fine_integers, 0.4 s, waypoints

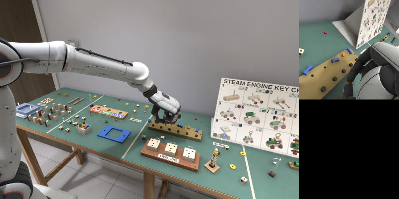R 512 -398 74, 2 0 -100, 24 -97 1, 0, tips 25 51 154, 26 80 156, 9 64 89, -15 61 79, -31 60 72. Camera -124 -455 530, 87 19 -45, 23 -97 2
51205,-39772,7437,31135,3752,237,0,2488,5123,15370,2642,8026,15633,906,6414,8875,-1474,6085,7949,-3142,5972,7241

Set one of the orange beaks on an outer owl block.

42231,-36912,7226,31343,-638,-16,9,2569,5752,15104,2714,7485,15288,909,6416,8866,-1509,6137,7911,-3078,5961,7241
